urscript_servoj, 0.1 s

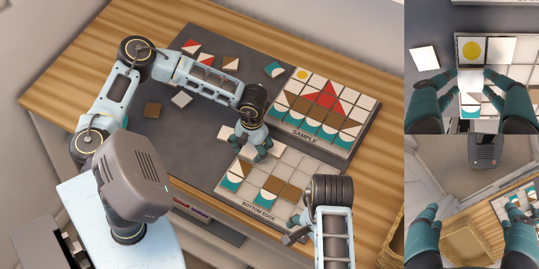R joints -28 134 56 115 -48 88 146, 372 -175 335, 0 0 -100, 0 100 0, 112, tips 19 -66 131, 19 66 131, -19 66 131, -19 -66 131. L joints 92 50 -110 99 -91 72 -13, 481 232 54, 0 -1 -100, 48 -88 1, 41, tips 18 27 130, 19 -31 131, -19 -30 131, -19 28 131. Torso joints 698. Base. Camera -41 -523 1509, 25 50 -83, 87 -50 -4
servoj([-0.4916, 2.3452, 0.9773, 2.0076, -0.8378, 1.5438, 2.5463]) # right
rq_move(0) # right
set_thumb([0.019, -0.066, 0.131]) # right
set_index([0.019, 0.066, 0.131]) # right
set_middle([-0.019, 0.066, 0.131]) # right
set_ring([-0.019, -0.066, 0.131]) # right
servoj([1.6137, 0.8780, -1.9117, 1.7203, -1.5871, 1.2566, -0.2283]) # left
rq_move(161) # left
set_thumb([0.018, 0.027, 0.130]) # left
set_index([0.019, -0.031, 0.131]) # left
set_middle([-0.019, -0.030, 0.131]) # left
set_ring([-0.019, 0.028, 0.131]) # left
set_torso([0.698])
set_base([0.000, 0.000, 0.0000])

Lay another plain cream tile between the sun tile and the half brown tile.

servoj([1.6021, 0.8637, -1.9173, 1.7067, -1.5958, 1.2510, -0.2332]) # left
rq_move(194) # left
set_thumb([0.018, 0.016, 0.127]) # left
set_index([0.019, -0.010, 0.126]) # left
set_middle([-0.019, -0.011, 0.126]) # left
set_ring([-0.019, 0.011, 0.126]) # left
